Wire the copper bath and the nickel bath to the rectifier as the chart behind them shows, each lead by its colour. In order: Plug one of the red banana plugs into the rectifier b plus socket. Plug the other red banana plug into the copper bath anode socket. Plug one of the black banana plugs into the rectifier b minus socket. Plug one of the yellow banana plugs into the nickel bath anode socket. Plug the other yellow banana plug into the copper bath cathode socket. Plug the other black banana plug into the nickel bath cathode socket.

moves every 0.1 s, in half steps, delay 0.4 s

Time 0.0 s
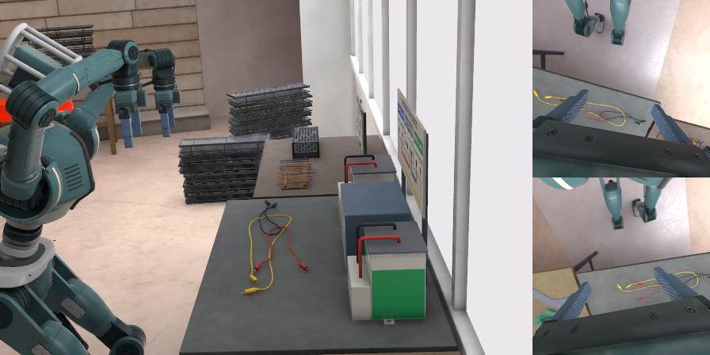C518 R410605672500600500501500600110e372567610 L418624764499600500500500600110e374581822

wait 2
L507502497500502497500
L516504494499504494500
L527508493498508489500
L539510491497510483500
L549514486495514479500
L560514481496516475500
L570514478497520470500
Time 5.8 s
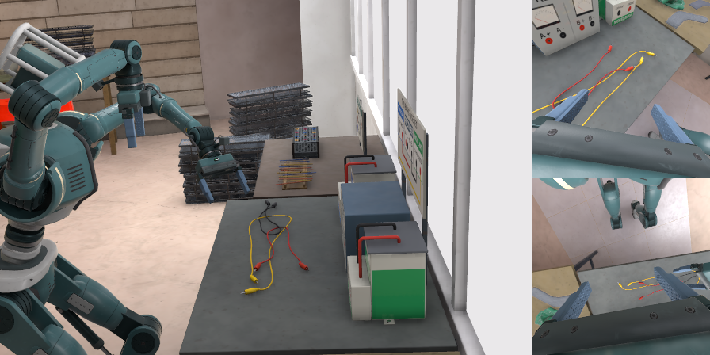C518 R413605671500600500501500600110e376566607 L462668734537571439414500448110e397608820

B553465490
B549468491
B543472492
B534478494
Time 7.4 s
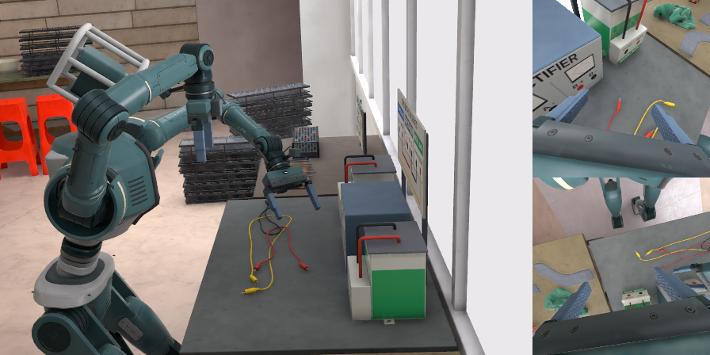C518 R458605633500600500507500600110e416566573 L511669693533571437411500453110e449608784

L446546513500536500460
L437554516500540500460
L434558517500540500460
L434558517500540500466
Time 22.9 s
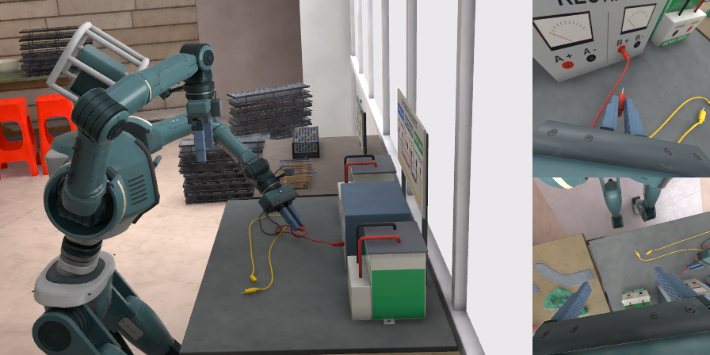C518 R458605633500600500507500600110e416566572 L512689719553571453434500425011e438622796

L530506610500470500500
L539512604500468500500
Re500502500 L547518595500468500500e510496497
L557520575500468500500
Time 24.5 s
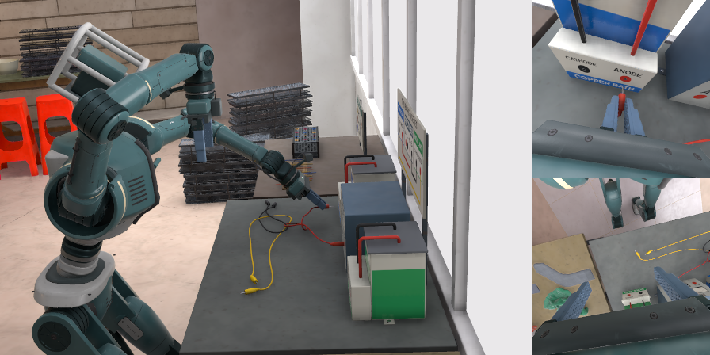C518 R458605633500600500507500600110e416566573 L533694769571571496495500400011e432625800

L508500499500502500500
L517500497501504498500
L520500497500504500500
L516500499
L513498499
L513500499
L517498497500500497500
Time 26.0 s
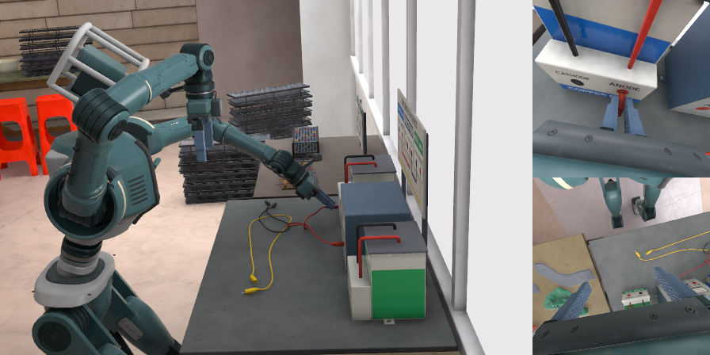C518 R458605633500600500507500600110e416566573 L540694768571571495492500400011e438626796

L531488490498502489500
hold
L529488491
L516492494499502494500
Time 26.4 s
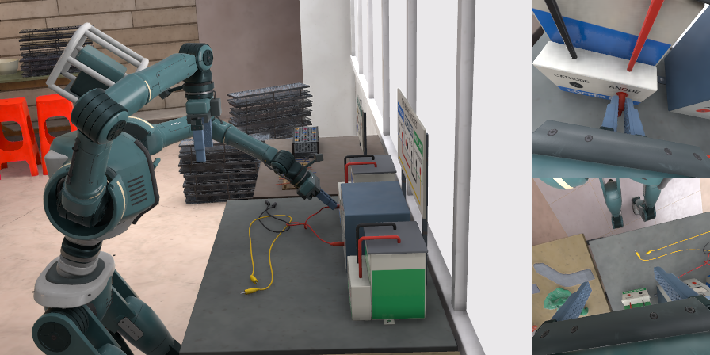C518 R458605633500600500507500600110e416566573 L542694768571570495492500400011e439625795

L504498498498502499500
L498500499500500500500
L496500499500500500500
hold
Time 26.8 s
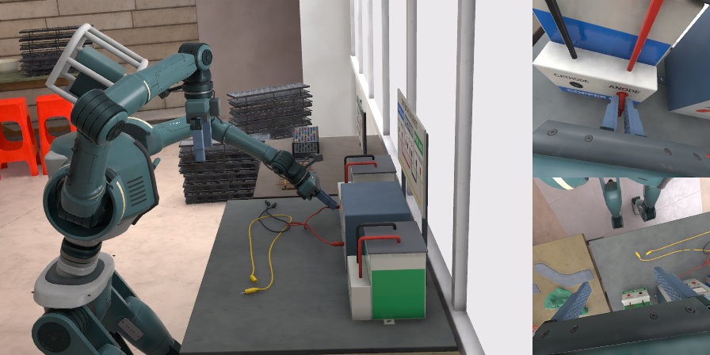C518 R458605633500600500507500600110e416567573 L542694768571570495492500400011e439625795

hold
hold
R500500500500500500460 L496500499499500502515
R500500500500500500460
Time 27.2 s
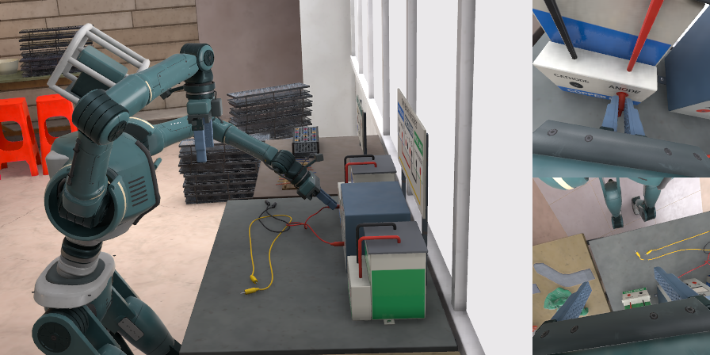C518 R459605633500600500507500600110e416567573 L542694768571571495492500400011e439625796

R498500499500500500460
R500500500500500500460
R500500500500500500460
R500500500500500500460
R500500500500500500460
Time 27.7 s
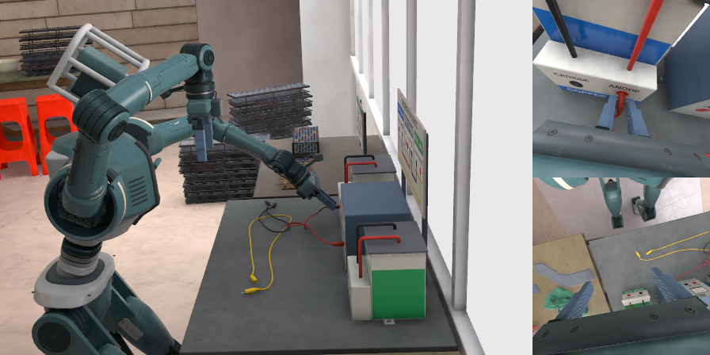C518 R458605633500600500507500600096e416567573 L541694768570571495492500400024e438625796

R500500500500500500465
hold
hold
hold
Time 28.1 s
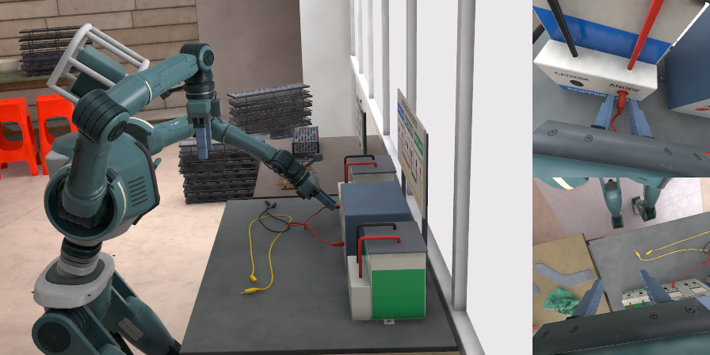C518 R458605633500600500507500600060e416567573 L541694768570571494492500400026e438625796

hold
R505510503500498503500 L497496500
R510528510501496506500 L489486502
R520552517500492510500 L478476504500494500500
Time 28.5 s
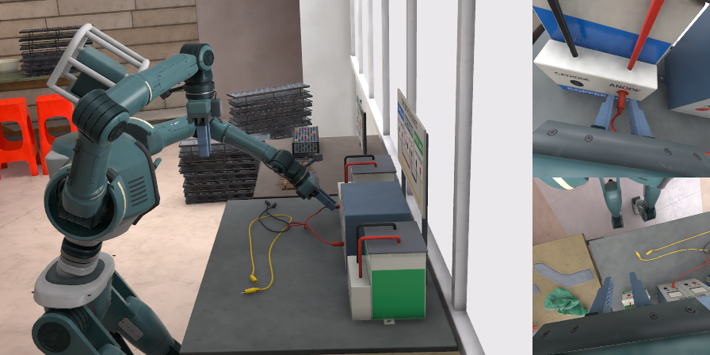C518 R458605633500600500507500600025e416567573 L541694768570571494492500400026e438625796

R530574524500488514500e550512519 L468470507500484500500
R536588528500486517500e560518526 L458472514500474500500
R537596531500486517500e567524531 L448474524500466500500
R537598531502486518500e572532534 L441480531500460500500
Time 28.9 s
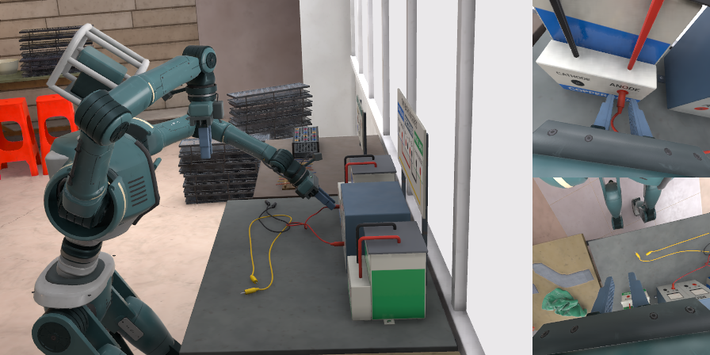C518 R459608634498600501506499600025e418567573 L540693768570571494492500400026e437625797

R537598531499486519500e573536540 L438486535500460500500
R538598532499486519500e573544545 L436496538500460500500
R538598532499486519500e571550548 L435502539500460500500
R537598531498486516500e569554552 L436506541500460500500
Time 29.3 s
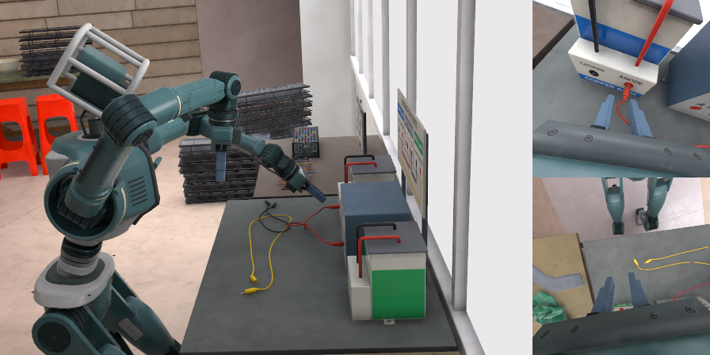C518 R466625639487599499496500600025e430571578 L531687771570571506509500400026e430624801

R535600530498486516500e564560555 L436508541500460500500
R535600530497486518500e560566560 L438512542500460500500
R535600530496486517500e557574565 L438516542500460503500
R533602529496486517500e548578567 L440518543500460503500
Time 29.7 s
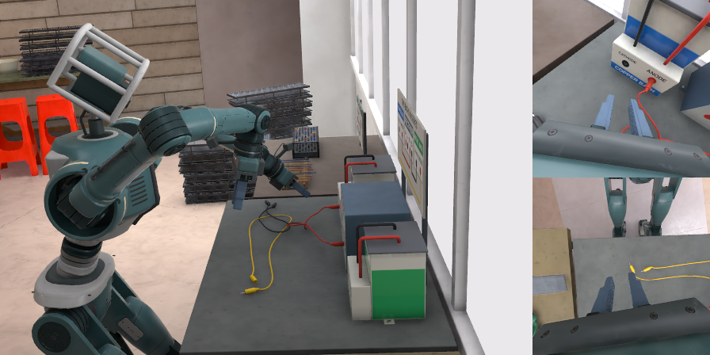C518 R474646646473596496486500599025e445580588 L518685779566571526537500407026e422625804

R530604527496486517500e542584572 L443518542500460500500
R525598523496486517500e534586573 L449518540500462500500
R519588521496486517500 L457520536500462500500
R512570514494488515500 L469520529500460500500
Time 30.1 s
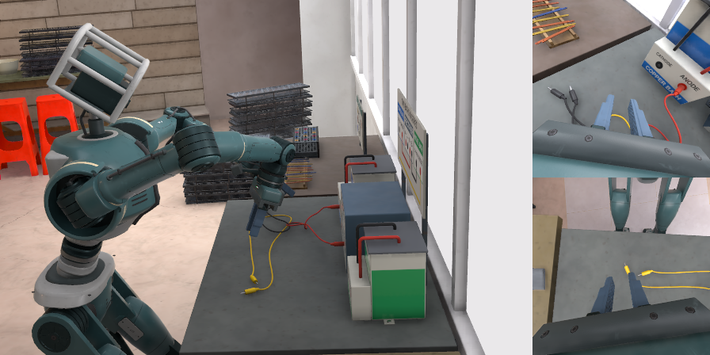C518 R481666652462592491476500597025e458594600 L505687787556571544562500422026e417625806

R505550506493488513500 L479516522500460500500
R500530503496490509500 L484512516500462500500
R497516500498494506500 L490510510500464500500
R498508499 L495506507500472500500
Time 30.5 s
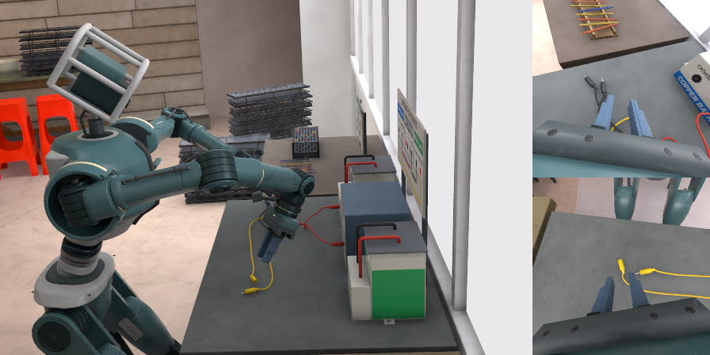C518 R486685656453587484467500595025e465612615 L495691795543571556579500439026e415626806

L500504503499484502500
L499502502
hold
hold
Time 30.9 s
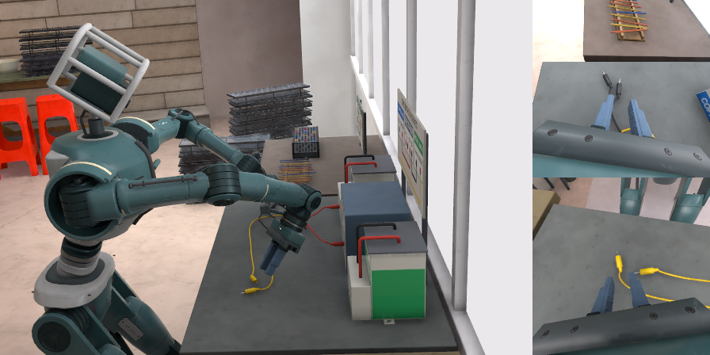C518 R487694658446581477460500592025e466621623 L490694799524571567594499466026e422627804

hold
R486506492 L505508513500500500494
R470514486 L510516527
R460524481499502502500e500504456 L513526537
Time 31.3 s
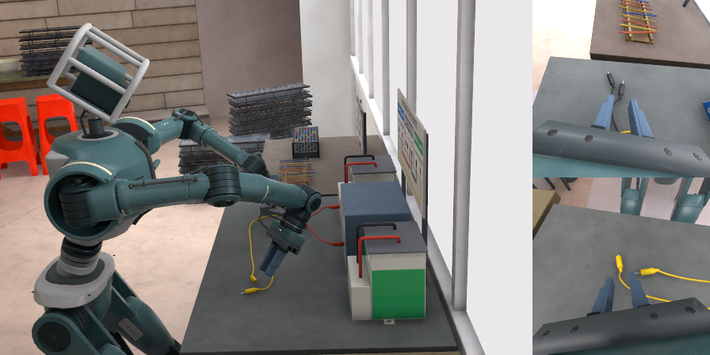C518 R487695658446581477460500592025e466621623 L490695800519571568596500473026e424627803

R460530481e500514458 L516530536501502498500
R467534484500502500500 L512534528
R478532489 L507530517
R487526493 L503524510
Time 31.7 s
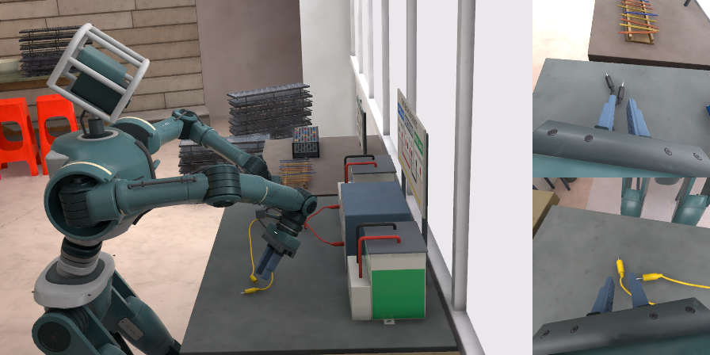C518 R483697656446581477460500592025e466620620 L491697803519571568596500473020e424627803

R494516498 L502516504
R498508499
hold
hold
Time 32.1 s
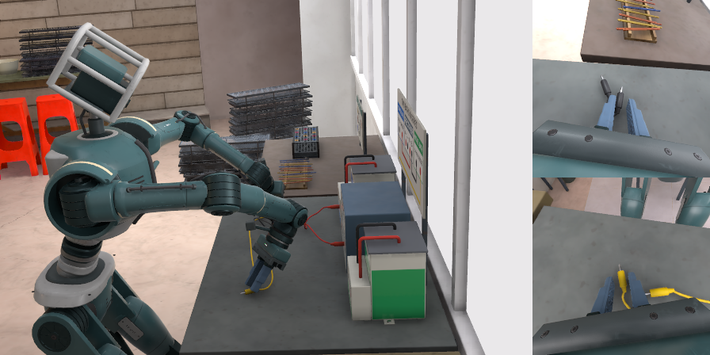C518 R476704653446581477461500592025e466623613 L493703809520571568596500472020e425628803

hold
R500502500500500500474 L500500500500500500480
hold
hold
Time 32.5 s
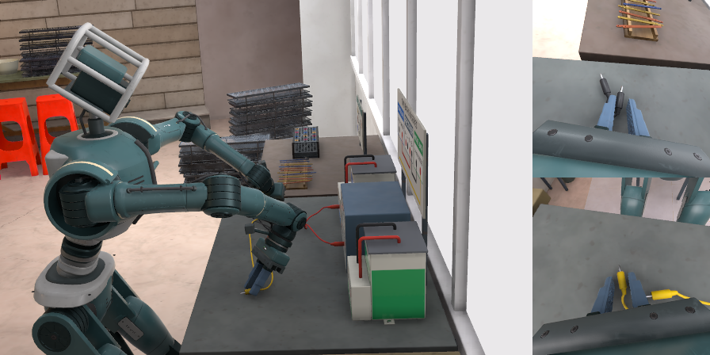C518 R476705653446581477461500592025e466624613 L494705809520570568596500472020e425629802

hold
hold
hold
R499500502 L500498500
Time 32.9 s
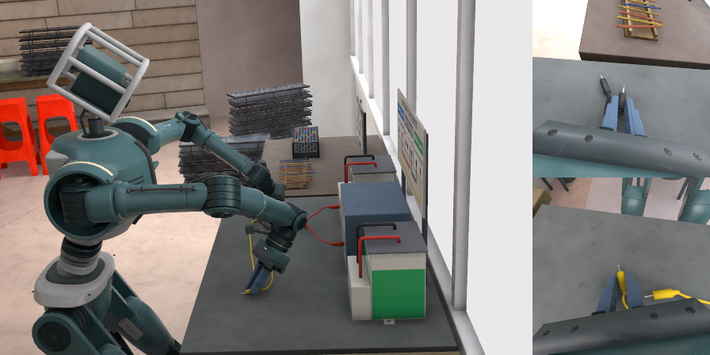C518 R476705652446581477461501592013e466624613 L494705809520570568596500472011e425629802

R499496502500504500500 L500482493500502500500
R499492502500510500500 L501464478500506500500
R502486501500522500500 L504454454500514500500
R502484501500532500500 L506454430502522501500e502486501
R503482500500538500500 L508460410502528501500e515484496
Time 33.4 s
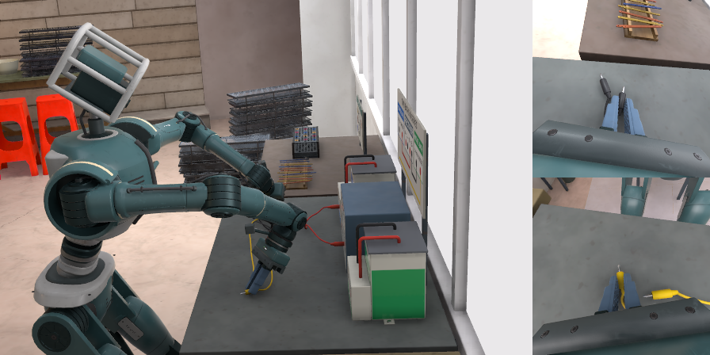C518 R476705652446581477461500592010e466624613 L494705809520570568596500472011e425629802

R504482498500538500500 L509468398500530500500
R506480495500540500500 L508476395500528500500
R509480494502540501500 L511480395500528500500
R511478491502540501500e490484459 L512484393500528500500
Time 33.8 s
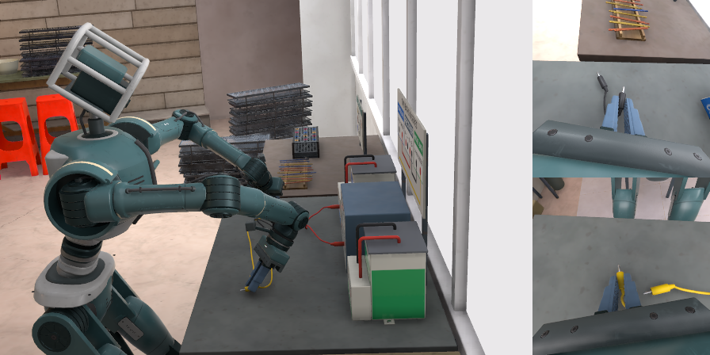C518 R476703653444581483471500596011e466623610 L494698802525571566594500466011e424627803

R514480488500540500500e491484461 L512488393500528500500
R516480484499540502500e490484463 L514490392500528500500
R519482484499538502500 L515492393500528500500
R522482484500538500500 L515494393500530500500
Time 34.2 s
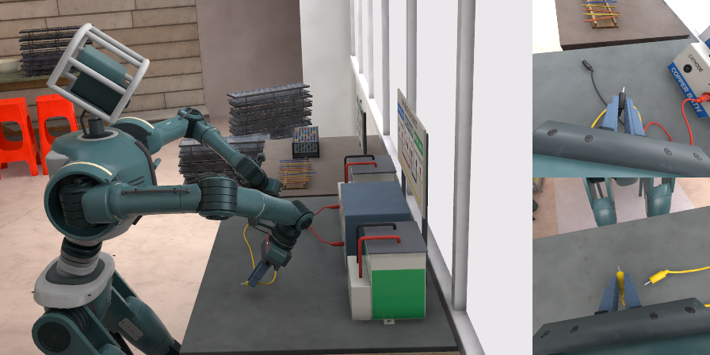C518 R477699652441581501503500600011e465621601 L496691779539570559583500445011e430626800

R523484482500540500500 L517496394499530502500e558496450
R524488480500540500500 L518498392499528502500
R524490480500540500500 L521498392500528500500
R524492480500540500500 L520502394500528500500
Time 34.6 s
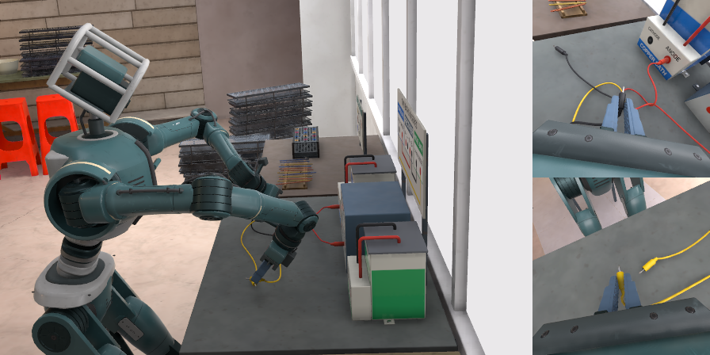C518 R481695649444581518531501595011e462618593 L499688756550570550571500429011e442626793

R526492481500540500500 L521502395500530500500e547500438
R527494480500538500500 L524504394500530500500e544498435
R527496480500538500500 L528506395500528500500e541500433
R527496480500540500500 L532510397500528500500
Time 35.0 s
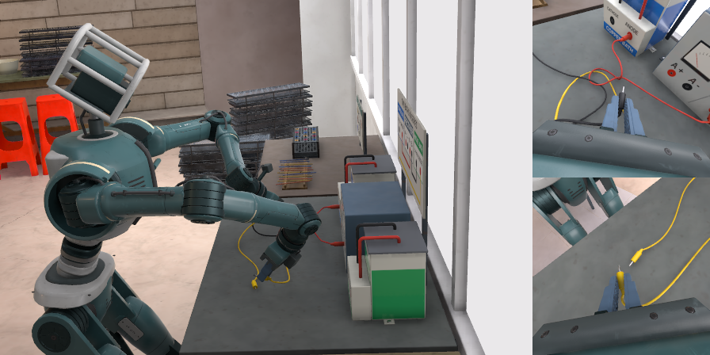C518 R486692645451581533556501583011e459616585 L503688734559570539555501416011e454626782

R528496481500540500500 L536510398498530499500
R528498481500540500500 L543512403498530499500
R528498481500538500500e484490478 L549514407500528500500
R528500481498540499500 L554516425500528500500
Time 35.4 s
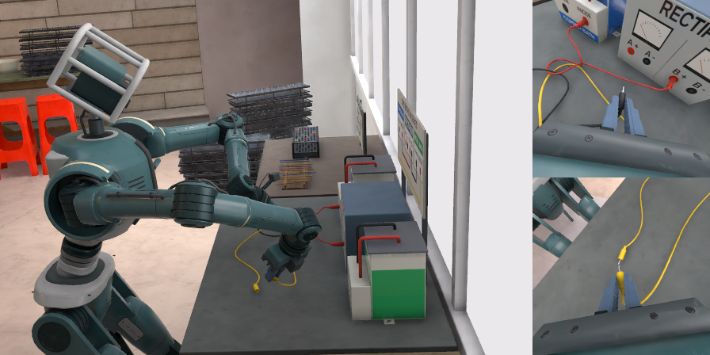C518 R491691641462581545577500563011e455615578 L509689712566570526536501407011e464626768

R530500482498540499500 L553514447500530500500
R530500482500540500500e481508474 L545510471498528499500
R530500482500536500500e484508478 L534506487498524499500
R518502488500524500500e487508483 L520504497500514500500
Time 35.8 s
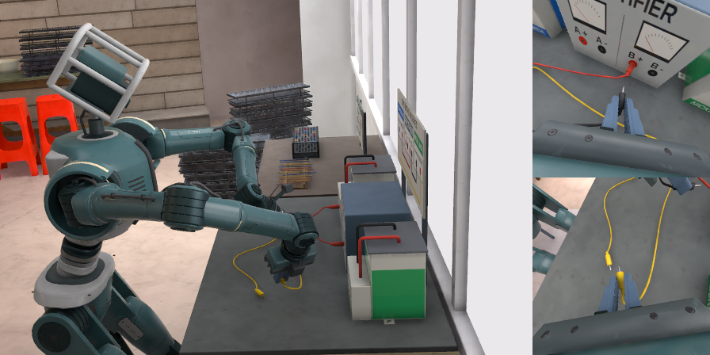C518 R496690638475581553591500542011e451614572 L516691694570570514519501402011e469628755

Re496502495
hold
hold
R512500494500516500500 L502498501
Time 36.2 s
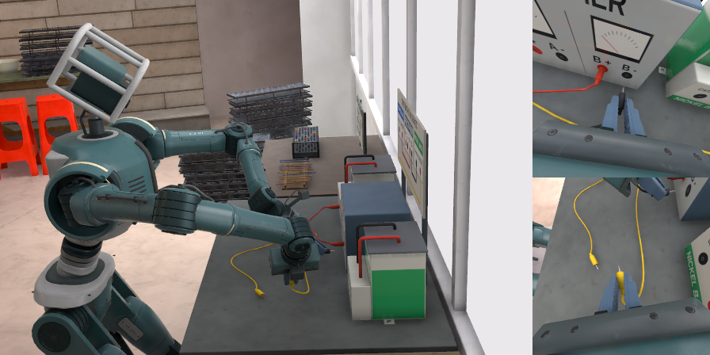C518 R503690633493581558599500512011e448614567 L527694684571570498497501400011e470629753

R525502486500532500500 L504500501500502500500
R531502480500538500500
R532504483500540500500e488502486 L503500500
R530504485500540500500e493498493
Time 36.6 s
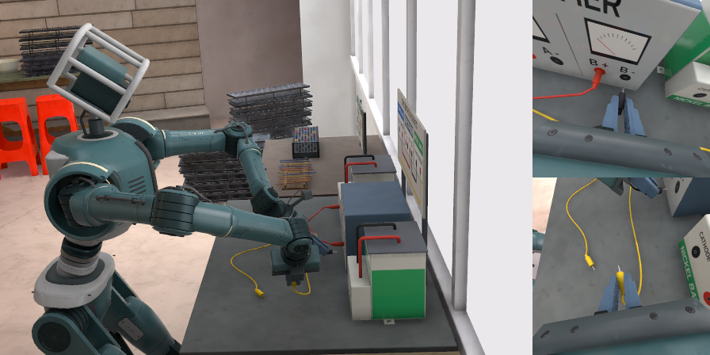C518 R504690633495581558600500508011e447614566 L528694684571570497495501400011e470629753

R530506485500540500500e493498493 Le502494497
R532504486500540500500e497496498
R531504488500540500500e498496499
R528506488500540500500e500498500
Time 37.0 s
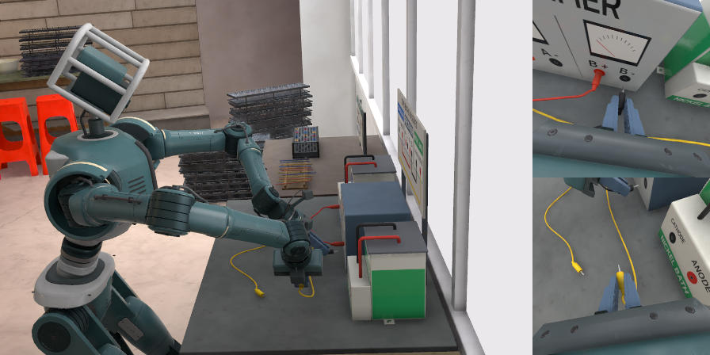C518 R510691630510581557598500483011e445614564 L528694684571570496494501400011e470629753

R527504490500540500500e500498500
R523506492500540500500e504494505 L500502500
R522504494500540500500e508480513
R519504494500540500500e510476517
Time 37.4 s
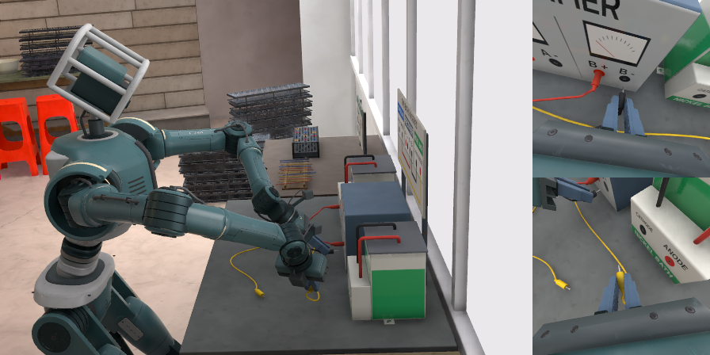C518 R516692627526581552589500455011e444613564 L528694684571570496494501400011e470628753

R516502494500540500500e512474521
R513504495499540502500e512478521
R513502495499540502500e511492515
R512502497500542500500e508518503
